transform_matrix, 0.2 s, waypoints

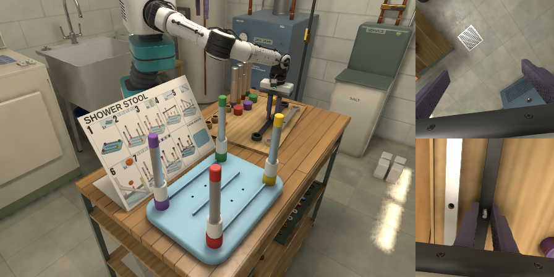R 455 -474 30, 0 0 -100, -60 80 0, 21. L 420 308 340, 0 0 -100, 0 100 0, 128. Base. Camera -196 -1351 618, 30 78 -55, 93 -37 0
right matrix: -0.801 -0.598 -0.001 0.455 -0.598 0.801 -0.002 -0.474 0.002 -0.001 -1.000 0.030; gripper: 0.021
left matrix: -1.000 -0.001 0.000 0.420 -0.001 1.000 0.000 0.308 0.000 0.000 -1.000 0.340; gripper: 0.128
base: 0.000 0.000 0.000

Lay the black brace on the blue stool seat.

right matrix: -0.802 -0.598 -0.001 0.445 -0.598 0.802 -0.002 -0.481 0.002 -0.001 -1.000 0.043; gripper: 0.000
left matrix: -1.000 -0.001 0.001 0.420 -0.001 1.000 0.000 0.308 -0.001 0.000 -1.000 0.341
